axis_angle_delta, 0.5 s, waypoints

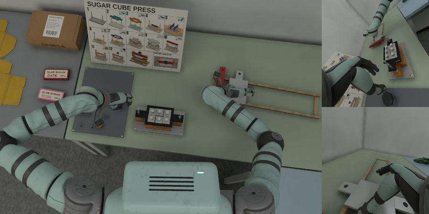R 554 -306 46, 56 -30 -77, -27 -95 17, 81, tips 12 -17 100, 17 93 103, 3 96 102. L 414 188 156, 0 -2 -100, -50 86 -1, 36, tips 13 -15 104, 20 -64 105, 5 -64 105. Base. Camera 83 21 1234, 29 1 -96, 4 -100 0

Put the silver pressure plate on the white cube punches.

right position: 0.0 0.0 0.0; thumb: 0.0 0.0 0.0; index: 0.0 0.3 -0.2; middle: 0.0 0.0 0.0
left position: 2.5 10.0 -1.3; rotation: 0.24 -0.02 0.97 5.0; gripper: 3.7; thumb: 0.0 0.1 0.0; index: 0.0 0.0 0.0; middle: 0.0 0.0 0.0
base: 0.0 0.0 0.0
